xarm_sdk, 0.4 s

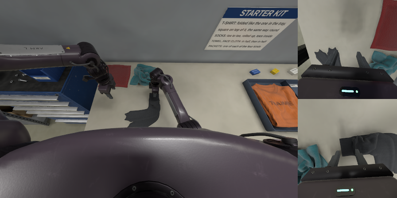R 515 -46 63, 0 -1 -100, -100 5 0, 49. L 442 236 188, 0 0 -100, 100 -5 0, 60. Base. Head 0 63. Camera 119 2 736, 45 0 -89, 0 -100 0
right.set_servo_cartesian([515.2, -45.8, 62.7, 179.9, -0.3, -93.1])
right.set_gripper_position(378)
left.set_servo_cartesian([441.8, 235.9, 188.3, -179.8, 0.0, 86.9])
left.set_gripper_position(461)
base.move(0.0, 0.0, 0.0)
head.move(-0.1, 63.0)

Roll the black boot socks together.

right.set_servo_cartesian([515.3, -47.9, 61.9, 179.9, -0.3, -93.2])
left.set_servo_cartesian([442.0, 234.1, 188.3, -179.8, 0.0, 86.9])
base.move(0.0, -0.1, 0.0)
head.move(0.0, 63.0)
